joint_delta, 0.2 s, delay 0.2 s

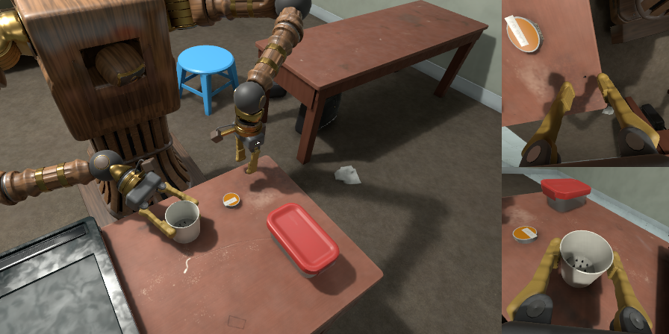R joints 45 35 107 116 -7 49 65, 512 -21 55, 81 47 -34, 50 -87 0, 73. L joints 108 42 56 110 -85 -65 153, 433 209 45, 0 0 -100, -100 0 0, 40. Torso joints 19. Camera 930 -143 660, -56 41 -72, 56 83 5

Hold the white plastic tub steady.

R501499500499501501500490
